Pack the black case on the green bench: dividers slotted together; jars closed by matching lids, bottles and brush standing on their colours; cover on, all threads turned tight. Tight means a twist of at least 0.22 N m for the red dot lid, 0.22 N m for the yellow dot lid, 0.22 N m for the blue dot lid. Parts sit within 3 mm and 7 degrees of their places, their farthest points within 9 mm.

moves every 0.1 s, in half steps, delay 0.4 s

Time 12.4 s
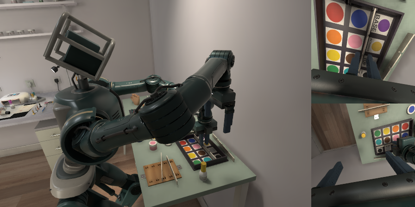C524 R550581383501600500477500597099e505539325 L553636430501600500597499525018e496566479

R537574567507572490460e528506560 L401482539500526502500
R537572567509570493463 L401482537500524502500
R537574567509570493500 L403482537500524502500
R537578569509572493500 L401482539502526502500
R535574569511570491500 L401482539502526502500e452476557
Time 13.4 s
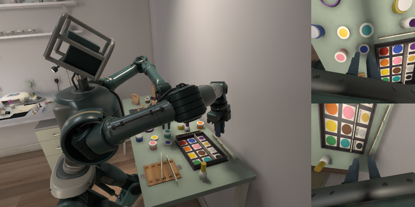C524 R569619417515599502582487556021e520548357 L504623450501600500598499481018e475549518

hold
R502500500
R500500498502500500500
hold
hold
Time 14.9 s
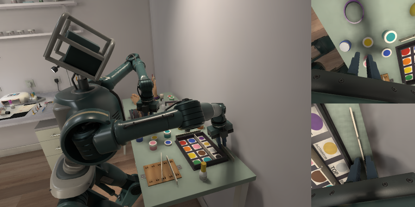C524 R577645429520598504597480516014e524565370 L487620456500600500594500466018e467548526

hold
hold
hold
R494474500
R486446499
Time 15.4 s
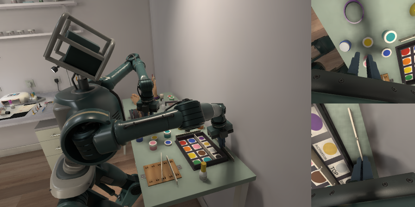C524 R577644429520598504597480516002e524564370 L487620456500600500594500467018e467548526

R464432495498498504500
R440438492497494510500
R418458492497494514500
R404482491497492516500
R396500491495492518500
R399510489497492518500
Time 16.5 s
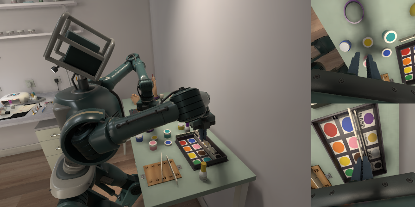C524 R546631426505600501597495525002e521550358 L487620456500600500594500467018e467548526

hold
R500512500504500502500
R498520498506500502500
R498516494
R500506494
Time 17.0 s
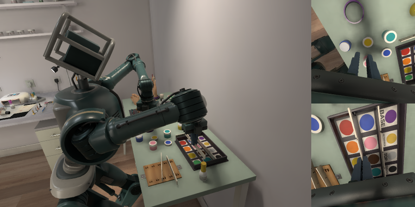C524 R541635426501600500596499527002e521551358 L487620456500600500594500467018e467548526

R502506496498500500500
R502508498
R504508498498500498500
R506506500
R510506501
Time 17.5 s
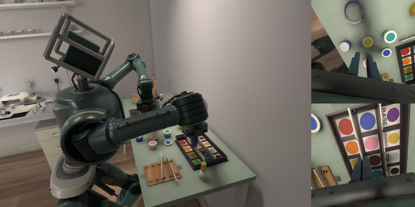C524 R540638425500600502596500527002e522553357 L487620456500600500594500467018e467548526

R510506501
R504508498
R498506498500500500500
R492506497
R492506497
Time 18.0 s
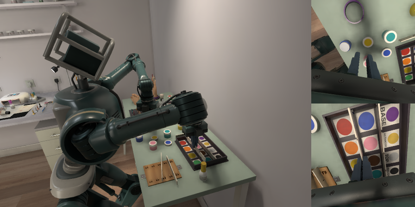C524 R541639425501600500596499527002e522554358 L487620456500600500594500467018e467548526

R496508498
R502510500
R506508502
R508506503
R504514502
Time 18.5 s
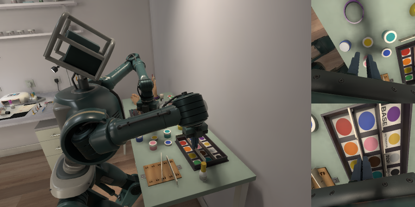C524 R541640425501600501596499527002e522554358 L487620456500600500594500467018e467548526

R500524500
R498520500
hold
hold
R500508500
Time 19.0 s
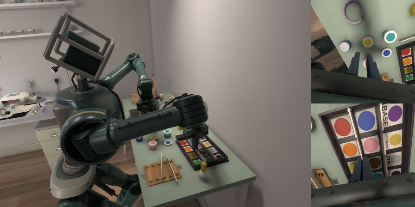C524 R542643425500600500596500527002e523556359 L487620456500600500594500467018e467548526

R500502500500500502516
hold
hold
R502502500
hold
hold
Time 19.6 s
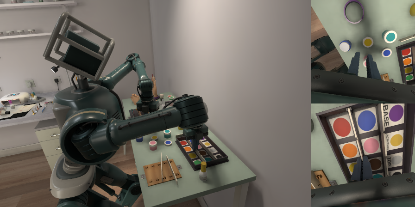C524 R542643425500600500596500527002e523556359 L487620456500600500594500467018e467548526

hold
hold
hold
hold
R500470500e494478496 L510504475500494500504
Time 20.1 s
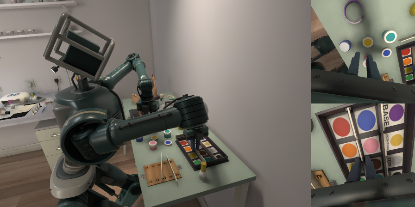C524 R542644425500600500596500526018e523557359 L487620456500600500594500467018e467548526

R500442494500502500500e489462487 L520510447500488500500
R510430469500510500500 L529514424500482500500
R520434441500518500500 L534516412500478500500
R525442424500524500500 L537516404500478498500e561496404
R528454412500528500500 L535518404500476498500e553500401
R531464408500528500500 L537518406500476500500e545506405
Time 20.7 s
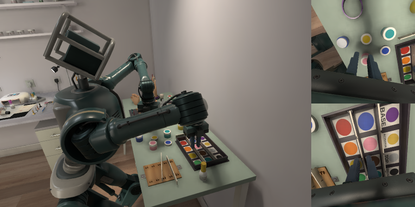C524 R542636424500600501597500525018e521550356 L490621449500600500596500472022e476547517

R531470406500528502500 L537516406498476500500
R531480404498530502500e477514426 L537516404498478498500
R531488404498530500500e479524430 L537516406500478498500
R533496402500528500500 L537518404500476500500
R533500402500528500500e476528438 L534516408498476500500
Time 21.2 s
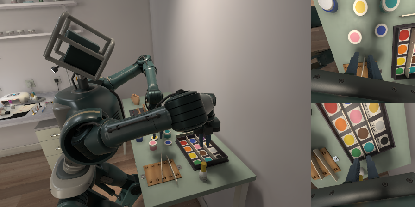C524 R549622402501600501600499502018e514546335 L499626424499600501600501494022e489548491

R533500400498528500500e476530444 L532514420498480498500
R533500400498530500500e475524452 L527512436500484498500
R533500402500528500500e477514462 L514508465
R533500406500528500500e480520467 L505502488
R528500418498524500500e484526471 L500500500498500500500
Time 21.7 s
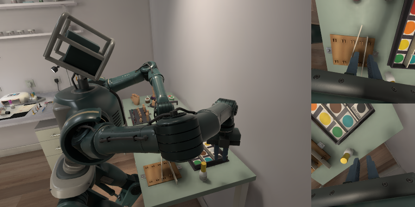C524 R558620376500600501597500475018e508553318 L509630399499600500599501515022e493554466

R521502431498520500500
R513502461
hold
hold
hold
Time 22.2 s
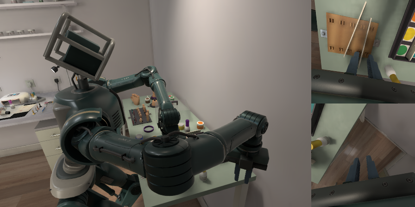C524 R566620351500600500588500452018e502558309 L511631392500600500598500520022e493556462

hold
hold
L502528500500500500492
L500554500
R500500500 L500560500
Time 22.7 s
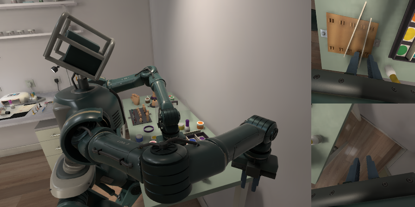C524 R567620348500600500586500450018e502558309 L511631392500600500598500520022e493556462

L500548500
L500528500
hold
hold
L500500500500500500486
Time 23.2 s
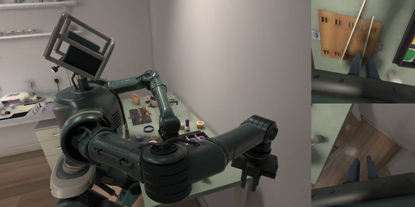C524 R567620348500600500587500450018e502558309 L511642392500600500598500520014e494562460

hold
hold
hold
hold
hold
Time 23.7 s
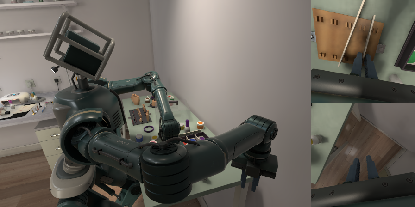C524 R567620348500600500587500450018e502558309 L511644392500600500598500520002e495562460

L504472502500496500500
L511446511500486500500
L534442530500462498500
L553456548500438500500
L564470557500426500500
L566480557500426500500
L568488559500424500500
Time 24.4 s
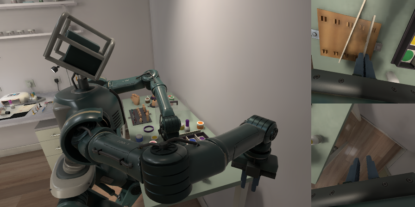C524 R567620348500600500587500450018e502558309 L513636394500600500596500528002e494558463

L568496559500424500500
L568504559500424498500
L564510557500426498500
L566516559500424498500
L564522557500426500500
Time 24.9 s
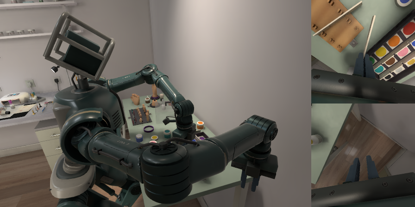C524 R567620348500600500587500450018e502558309 L530630409500600499557500582002e494555472

L557522548500436500500
L543518539500448500500
L525510522500470498500
L509504509502490498500
hold
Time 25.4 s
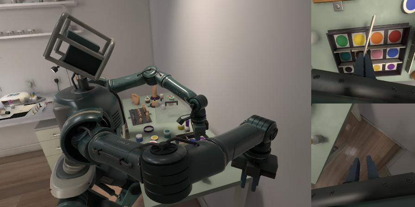C524 R567620348500600500587500450018e502558309 L548634424500600499492501600002e495561474

L500498498500500500500
L498500498
L498506500e500498498
L498512502500500502500e500502496
L498512500
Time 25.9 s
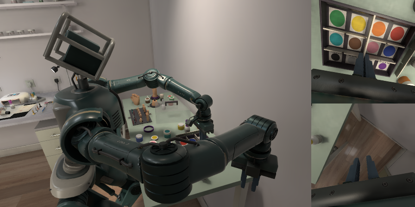C524 R567620348500600500587500450018e502558309 L552636428501600500473500596002e495562473

L498508500
L496504498
L494502498
L494502500
L496502500
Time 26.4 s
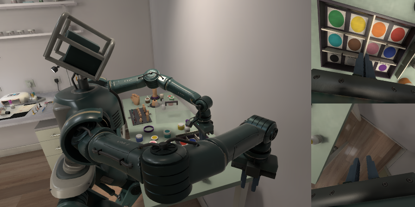C524 R567620348500600500587500450018e502558309 L552638428500600500473500596002e496563473

L498508500
L500516500
hold
L498510498
hold
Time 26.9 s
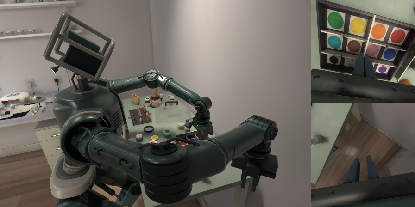C524 R567620348500600500587500450018e502558309 L551638428500600500473500596002e496563473

hold
L500506498
L500510498
L500508498
L500504496
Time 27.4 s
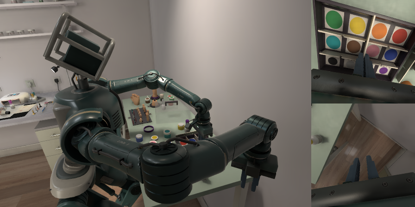C524 R567620348500600500587500450018e502558309 L551640428500600500473500596002e496564473

L502502496
L502504494
L500506496498500500500
L500510500
L500514502
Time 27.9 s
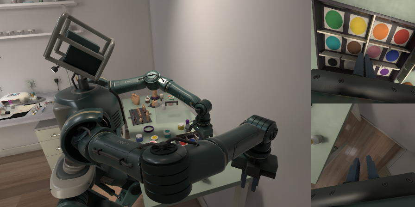C524 R567620348500600500587500450018e502558309 L551642428500600500473500596002e496565472

L500514504
L500510502
hold
hold
L500504500
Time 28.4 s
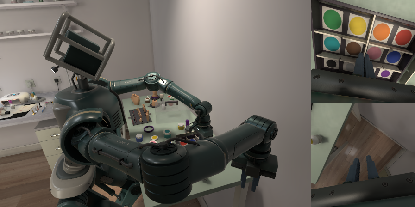C524 R567620348500600500587500450018e502558309 L551644427500600499473501596002e496566472

L498500498502500500516
hold
hold
hold
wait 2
R475500520500496500504 L500470502
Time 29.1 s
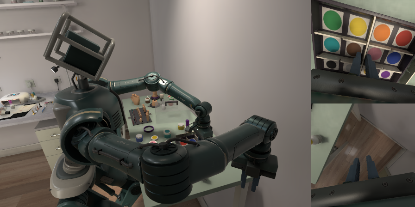C524 R567620348500600500587500450018e502558309 L551644427500600500473500596018e496566472

R449500543500490500500 L497442508
R426498559500484500500 L490430533
R417498564500482500500 L480440563
R413500570500482500500 L472452584
R413500572500482502500e498486502 L467460592
R413500570502482502500e503482510 L467466594
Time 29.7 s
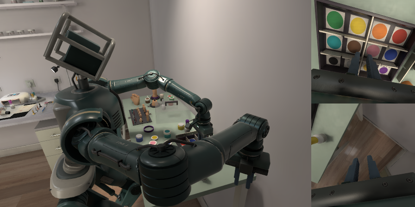C524 R560620354501600500589500454022e500558307 L551636428500600500473500596018e495559476

R413500570502482500500 L467468596
R411504570500482500500 L467470596e455468575
R413508570500482502500 L469470594
R413516570500480502500 L469468596
R415524568500480500500 L467468596
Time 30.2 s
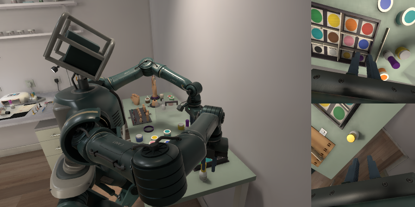C524 R537620372501600500595499470022e500555307 L543624451500600499473501596018e486548500

R415532568502482500500 L467468596
R419534567502482500500e543486575 L467468592
R428532557500484502500e541488579 L472472582502500500500
R443526546500488500500e531492568 L477478567
R466516526502492500500 L487488537
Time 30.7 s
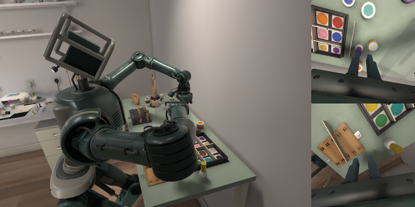C524 R514624391501600500599499487022e508552320 L534615477500600499473501596018e472543518

hold
R500500502
hold
R500504500500500500492
R500528500
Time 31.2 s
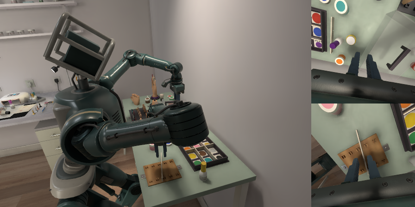C524 R499631403501600500600499498022e515550334 L529610493500600500474500596018e463542527

R500554502
R500558502
R500550500
R500528498500498500500
R500510500
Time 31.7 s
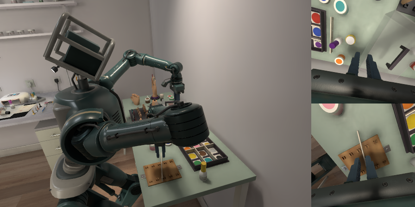C524 R499635403501600500600499498014e517553336 L529610493500600500474500596018e463542526

hold
R500500500500500500486
hold
hold
hold
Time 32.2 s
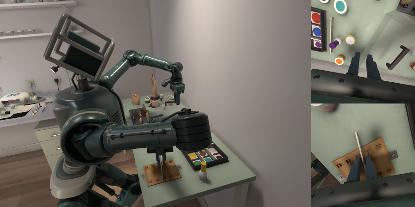C524 R499644403501600500600499499014e519557337 L529610493500600500473500596018e464542526

hold
hold
R502472502500504500500
R509448509500510500500e488466493
R534444526500526500500e491464507
R561456546500544502500e500476524
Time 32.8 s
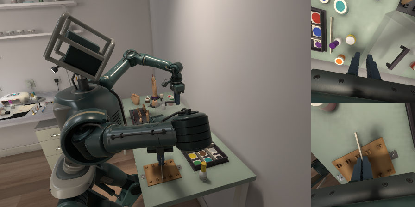C524 R499643403501600500600499499001e519557337 L529610493500600500474500596018e464542526

R576468557500558502500
R580480560500560500500
R582488562500562498500
R580494562500562498500
R580502562500560500500
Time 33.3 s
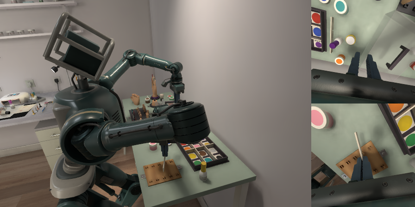C524 R508632410500600500597500475001e518551341 L529610493500600500473500596018e464542526

R580512562500560500500
R580520560500562498500e507514571
R578524558500560498500
R567522551500552498500
R553520540500542498500
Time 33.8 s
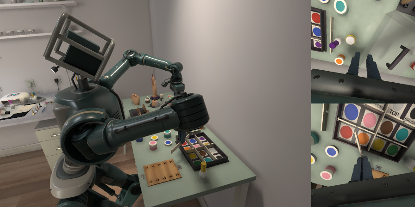C524 R529630426500600500568500427001e522553357 L529610493500600500473500596018e464542526

R531514522500524498500
R512506507
R502500500
hold
R500500500
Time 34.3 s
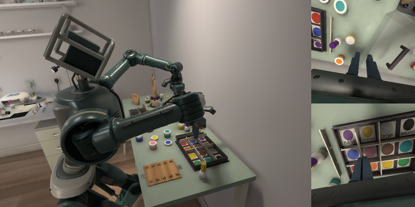C524 R547636440500600500527500404001e523559372 L529610493500600500474500596018e464542526

R500506502
R502512504
R502512502
R500510500
R496506500
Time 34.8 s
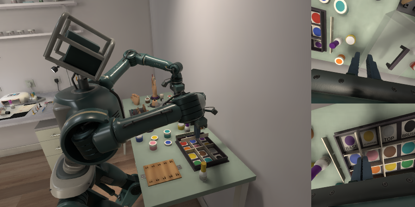C524 R547636440500600500526500404001e523559372 L529610493500600500474500596018e464542526

R494504500
R494502498
R496502498
R498508500
R500516500
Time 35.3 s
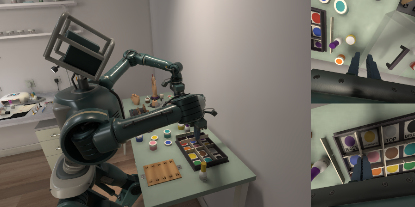C524 R547638440501600500527500404001e523560372 L529610493500600500473500596018e464542526

hold
R500506500
hold
hold
R500506500
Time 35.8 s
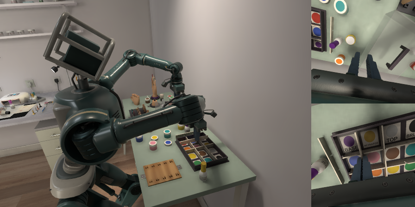C524 R547640440501600500526500404001e523561372 L529610493500600500473500596018e464542526

R500510500
R502510498
R502506496
R502506494
R502506494
R502508496
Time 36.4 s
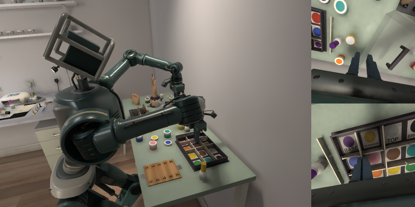C524 R547641440501600500526500404001e523562373 L529610493500600500473500596018e464542526

R502512498
R500514500
R500516500
hold
hold
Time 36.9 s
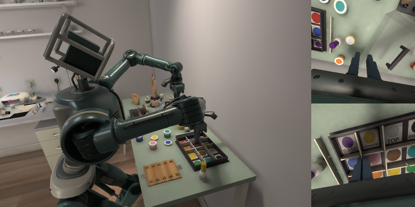C524 R547642440500600500526500404001e523563372 L529610493500600500473500596018e464542526

hold
R500506500
R500502500500498500516
R500500500
R502500500500500500500
hold
